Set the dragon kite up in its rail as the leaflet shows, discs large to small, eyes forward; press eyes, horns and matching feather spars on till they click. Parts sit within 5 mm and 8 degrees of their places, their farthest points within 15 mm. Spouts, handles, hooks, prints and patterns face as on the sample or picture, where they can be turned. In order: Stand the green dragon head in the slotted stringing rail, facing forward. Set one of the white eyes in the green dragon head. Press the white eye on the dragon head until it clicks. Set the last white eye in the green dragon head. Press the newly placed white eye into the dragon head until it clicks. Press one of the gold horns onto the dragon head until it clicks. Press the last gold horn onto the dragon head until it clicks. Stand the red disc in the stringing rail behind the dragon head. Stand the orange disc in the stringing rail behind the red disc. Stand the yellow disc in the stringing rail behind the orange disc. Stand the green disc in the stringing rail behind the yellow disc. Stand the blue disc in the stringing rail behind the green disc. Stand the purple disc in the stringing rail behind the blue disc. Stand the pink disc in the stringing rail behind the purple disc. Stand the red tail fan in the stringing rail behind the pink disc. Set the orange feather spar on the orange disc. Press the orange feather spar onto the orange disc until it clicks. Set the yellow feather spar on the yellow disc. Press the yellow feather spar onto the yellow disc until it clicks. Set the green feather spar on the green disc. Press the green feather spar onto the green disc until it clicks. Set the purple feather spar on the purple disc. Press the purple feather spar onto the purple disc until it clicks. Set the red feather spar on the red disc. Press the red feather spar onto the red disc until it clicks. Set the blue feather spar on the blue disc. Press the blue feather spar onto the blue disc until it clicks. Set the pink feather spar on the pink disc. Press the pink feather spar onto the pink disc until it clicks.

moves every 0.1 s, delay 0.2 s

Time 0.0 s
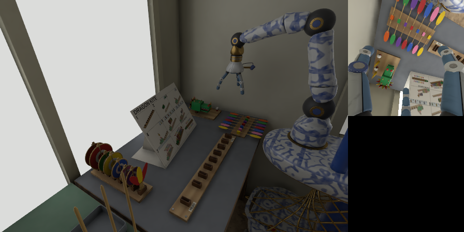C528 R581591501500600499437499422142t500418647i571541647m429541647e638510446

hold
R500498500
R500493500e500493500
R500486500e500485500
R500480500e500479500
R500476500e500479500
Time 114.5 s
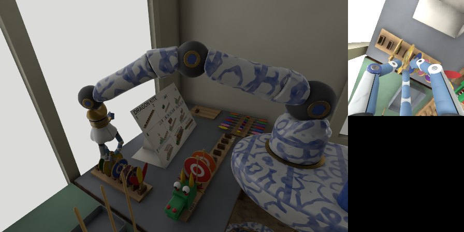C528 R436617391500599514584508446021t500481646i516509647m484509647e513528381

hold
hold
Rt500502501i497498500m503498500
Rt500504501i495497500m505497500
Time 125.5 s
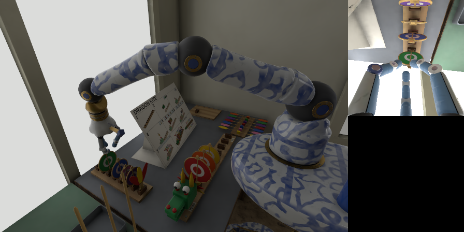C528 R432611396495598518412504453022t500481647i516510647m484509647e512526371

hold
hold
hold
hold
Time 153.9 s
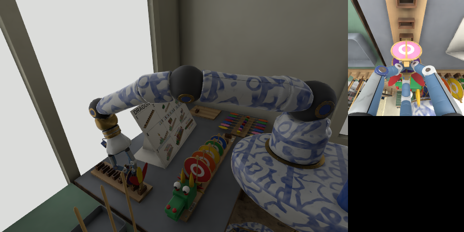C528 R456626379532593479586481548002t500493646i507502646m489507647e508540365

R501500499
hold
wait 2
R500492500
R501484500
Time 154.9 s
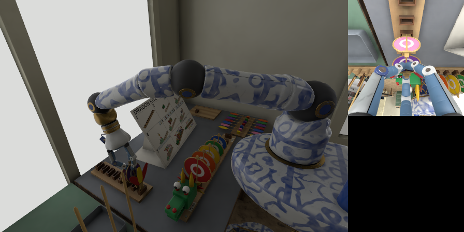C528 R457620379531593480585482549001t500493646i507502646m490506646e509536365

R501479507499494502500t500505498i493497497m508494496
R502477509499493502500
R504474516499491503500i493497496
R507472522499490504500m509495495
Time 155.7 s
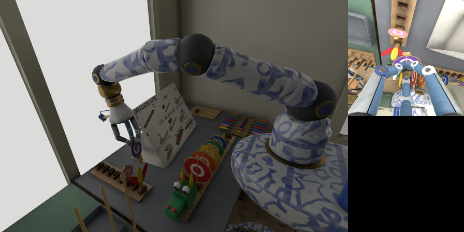C528 R461600391527595483573491568002t500492646i507502646m490506647e514522366

R538479537499483505500t500507496i491496495m511493494
R541482535499483505500t500508496i489496494m512492493e524467503
R544485531500483504500e525469502
R546487529500483504500e527469503
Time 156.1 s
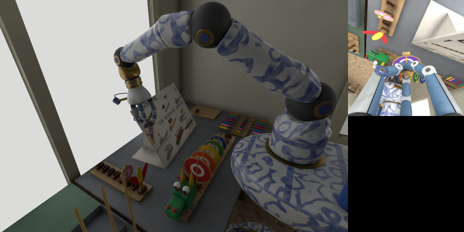C528 R475590407522597487554498584001t500493646i507502646m491506647e522507369

R549489527500483504500
R551492525500483504500
R552495522500483503500
R552497520500484503500
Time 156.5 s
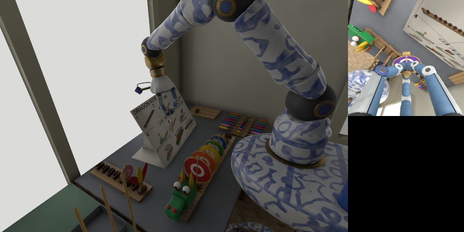C528 R495585419518598492532502595001t500493646i507502646m491506647e534493371

R553500518501483503500
R554503517501483503500
R553507515501483503500
R553511513501483503500
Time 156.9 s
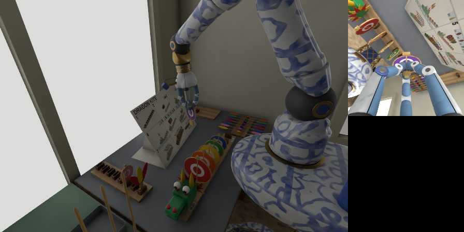C528 R517585428513599496507503600001t500493646i507502646m491506647e549482374

R552517511501483502500
R549523509502483502500
R539526507502485502500
R530527504502487502500
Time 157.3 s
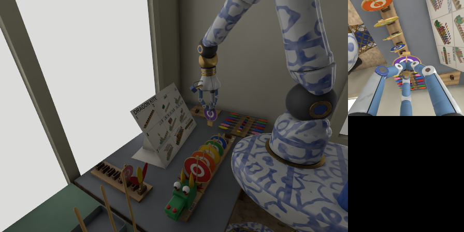C528 R540591433509600500481501598001t500493646i507502646m491506647e563476377

R521527503501489501500
R515525502501491500500
R510524501501492501500
R507523501501493501500
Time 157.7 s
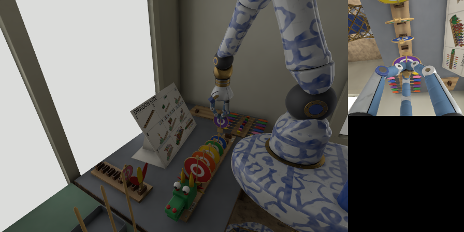C528 R552602435506600504464499593001t500493646i507502646m491506647e564477382

R505520501501495501500
R503517500501496501500
R502517499
R501517500t500505497i493498496m508495495
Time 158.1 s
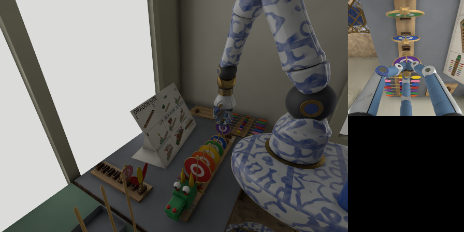C528 R555612436504600506455497589001t500493646i507502646m491506647e561480389

R500510501
hold
hold
hold
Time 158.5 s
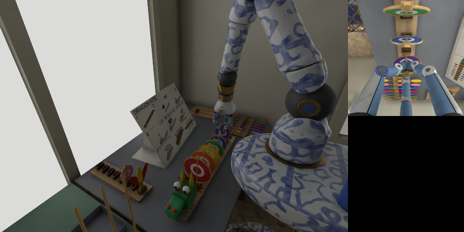C528 R555617436504600506454497589001t500492646i507502646m490506647e558482394

R500500500
R500503499500502500500
R500509499501506499500
R499513500501507499500
R499514500
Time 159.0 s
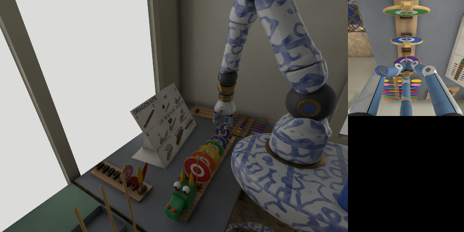C528 R555618435504600506455496589001t500492646i507502646m490506647e558483395

R500513500500502500500
R501512500
R500508500
R500503500
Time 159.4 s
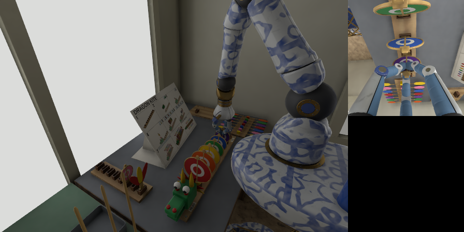C528 R555624435505600506461496592001t500492646i507502646m490506647e554486399

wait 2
Rt500503499i496499498m504497498
Rt500499500i499500500m500499500
Ri501500500m499500500
Rt500498500i502501500m499501500
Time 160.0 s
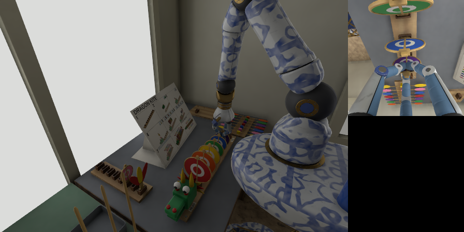C528 R555626435505600506462496592002t500492646i507502646m490506647e554487401

Rt500498500m498501500
Rt500497500i502502500
Rt500492500i507505500m494503499
Ri507505500
Rt500494500i506505500m497502499
Rm499500500
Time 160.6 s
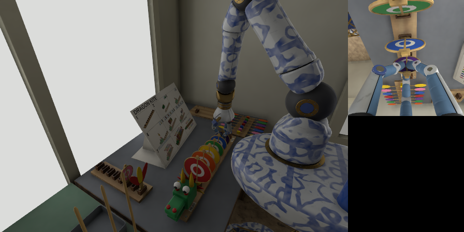C528 R555626435505600506462496592011t500487646i511505646m487508647e554487401

R500495500i501502501
R500486500
R500480499
R500479499
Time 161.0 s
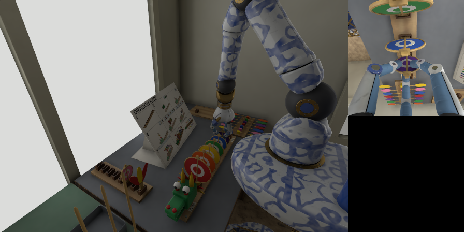C528 R555625435505600506462496592022t500481646i516509646m483510646e554487400

R499482499
R497485499
R492486496
R486486493500502500500
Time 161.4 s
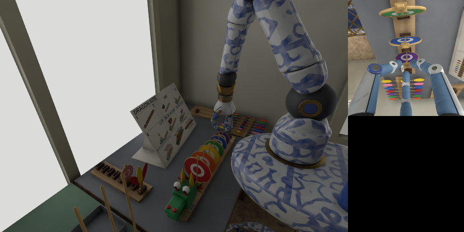C528 R555617435505600507462496592022t500481646i516510647m484509646e557482393

R478486489499503501500
R468487485499504501500e493498477
R460490481499505501500
R453493478500506501500
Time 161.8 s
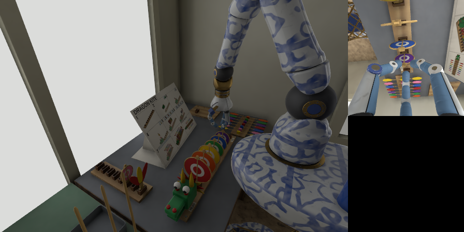C528 R549611432505600506464496593022t500481646i516510647m484509646e558480385

R452496477499506501500
R452498477499505501500
R452500477499505501500
R451501477499506502500
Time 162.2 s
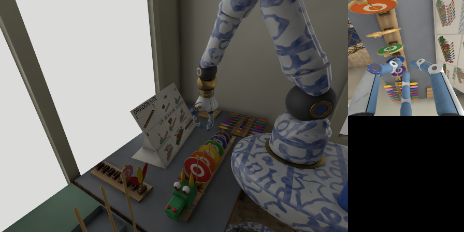C528 R530607423504600505472496596022t500481646i516510647m484509646e552481376

R452502478499506502500
R453502478499506502500
R452503477499505501500
R452504477499505501500
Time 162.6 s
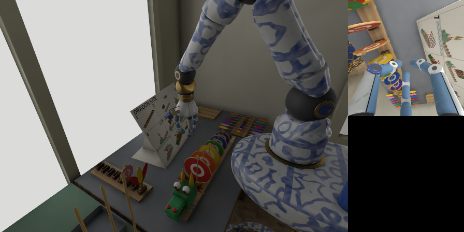C528 R509608413503600504480497598022t500481646i516510647m484509646e543486369

R452505477499506502500
R452505476499506502500
R452505476499505502500
R452506475499505502500e479525485
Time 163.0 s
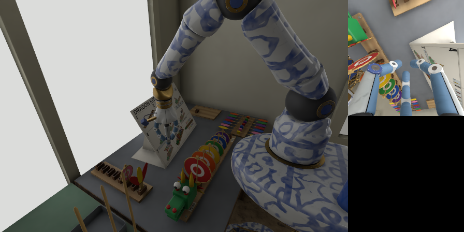C528 R489609403503600502488498599022t500481646i516510647m484509646e534493363

R454507475500506502500e480526486
R454508474500506502500e480528489
R458509476499505502500
R465510479499505502500
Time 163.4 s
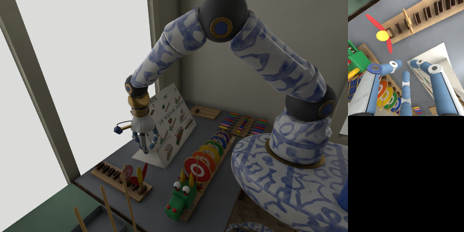C528 R468612393502600501497499600022t500481646i516510647m484509646e525504357

R474510484
R485509491500502501500
R493507497
hold
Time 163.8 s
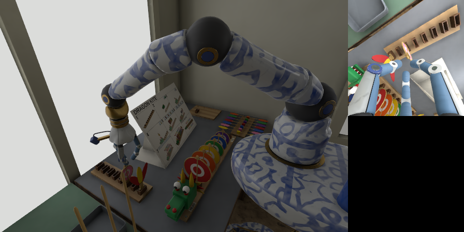C528 R453617383501600500503500600022t500481646i516510647m484509646e518515354

R500500500
hold
hold
R501506501
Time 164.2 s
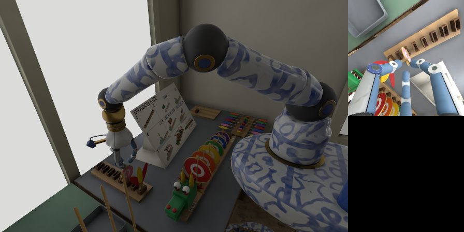C528 R451618382500600500505500600022t500481646i516510647m484509646e517517354

R501512501
R501516500499499499500
R500517500
R500515501500500500500
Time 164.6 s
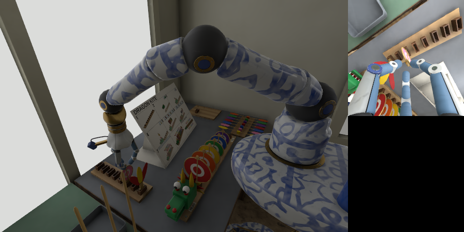C528 R451621382500600500505500600022t500481646i516510647m484509646e517518354

R500511500
R500505500
hold
hold
